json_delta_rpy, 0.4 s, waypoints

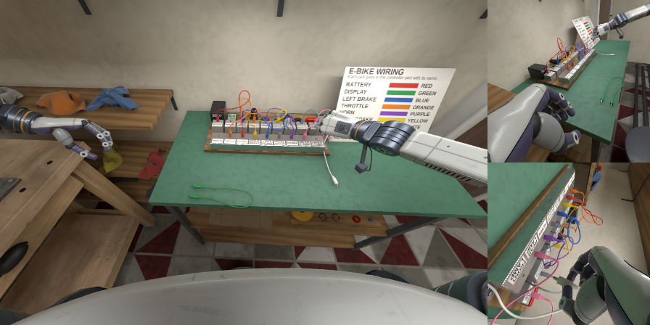R 595 -332 143, 85 -20 -49, 26 96 5, 0, tips 18 35 106, 19 56 108, 7 45 63, -10 44 56, -22 42 51. L 466 406 180, -33 -44 -83, -63 76 -15, 24, tips 15 -28 124, 21 -66 125, 4 -66 125, -12 -67 122, -27 -69 109. Base. Camera 125 -4 538, 61 -3 -79, -5 -100 0

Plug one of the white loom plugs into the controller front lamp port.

{"right": {"position": {"x": 27.2, "y": -6.5, "z": -49.3}, "rotation": {"roll": -3.9, "pitch": -2.4, "yaw": 1.6}, "thumb": {"thumb_x": 1.5, "thumb_y": 17.0, "thumb_z": -10.5}, "index": {"index_x": 3.5, "index_y": -16.5, "index_z": -10.5}, "middle": {"middle_x": 0.0, "middle_y": 0.0, "middle_z": 0.1}, "ring": {"ring_x": -0.3, "ring_y": -0.8, "ring_z": 0.1}, "little": {"little_x": 0.4, "little_y": 0.0, "little_z": 0.3}}, "left": {"position": {"x": 0.1, "y": 0.3, "z": -0.1}, "grip": 0.24, "thumb": {"thumb_x": 0.1, "thumb_y": 0.0, "thumb_z": 0.0}, "index": {"index_x": 0.0, "index_y": -0.2, "index_z": -0.7}, "middle": {"middle_x": 0.0, "middle_y": 0.7, "middle_z": 0.5}, "ring": {"ring_x": 0.0, "ring_y": 0.1, "ring_z": 0.0}, "little": {"little_x": 0.1, "little_y": 0.1, "little_z": 0.0}}, "base": {"forward": 0.0, "left": -0.2, "turn_left": 0.0}}
